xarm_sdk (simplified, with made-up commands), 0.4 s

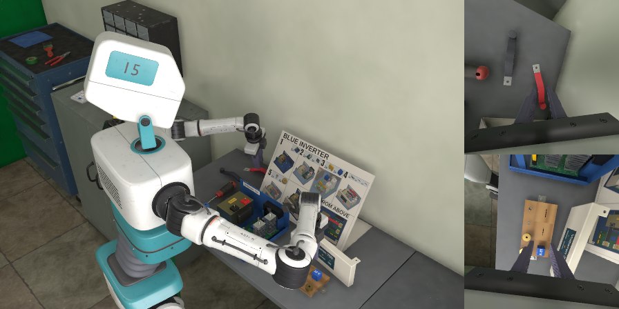R 436 -322 81, 7 1 -100, 98 17 7, 42. L 632 234 63, 26 18 -95, 78 54 31, 29. Base. Camera -339 -1123 1285, 43 69 -58, 84 -55 -4
right.set_servo_cartesian([435.8, -321.5, 81.5, 176.0, 0.2, 100.0])
right.set_gripper_position(276)
left.set_servo_cartesian([631.8, 233.6, 63.4, 161.8, -0.2, 124.5])
left.set_gripper_position(189)
base.move(0.0, 0.0, 0.0)

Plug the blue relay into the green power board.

right.set_servo_cartesian([445.7, -350.9, 72.1, 179.8, 0.0, 100.0])
left.set_servo_cartesian([631.7, 233.8, 63.7, 161.8, -0.3, 124.5])
base.move(-0.2, 0.0, 0.0)
